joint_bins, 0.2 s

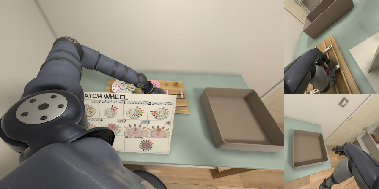R joints 103 52 -70 122 78 -98 67, 475 -183 417, 0 0 -100, 100 0 0, 96, tips 15 -12 123, 21 106 124, 4 106 125, -13 107 122, -28 104 102. L joints 76 64 -115 102 80 -17 -8, 479 261 20, 1 -2 -100, -68 73 -2, 0, tips 17 -35 106, 19 -55 108, 7 -44 71, -10 -41 63, -21 -39 57. Torso joints 720. Base. Head 43 51. Camera 106 51 645, 46 42 -78, 68 -74 0

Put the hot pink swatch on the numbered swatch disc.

128 128 128 128 128 128 128 255 128 128 128 128 128 128 128 128 128 128 128 128 128 128 128 128 133 130 132 118 126 142 1 128 128 128 128 128 128 128 128 128 128 128 128 128 128 128 128 128 128 128 128 128
